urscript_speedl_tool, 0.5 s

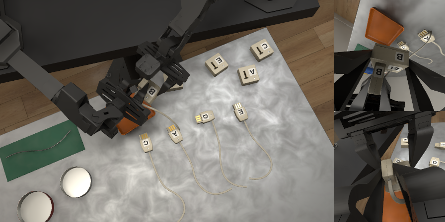R -86 917 327, 50 56 66, 79 1 -61, 15. L -66 947 333, -39 81 -44, 76 2 -65, 54. Camera 1096, -2 96 27, 100 2 0

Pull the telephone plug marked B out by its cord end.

speedl(in_tool([0.002, 0.000, 0.005, 0.01, -0.05, 0.02]), a=5) # right
rq_move(217) # right
speedl(in_tool([0.005, 0.000, 0.001, 0.00, 0.02, 0.00]), a=5) # left
rq_move(64) # left
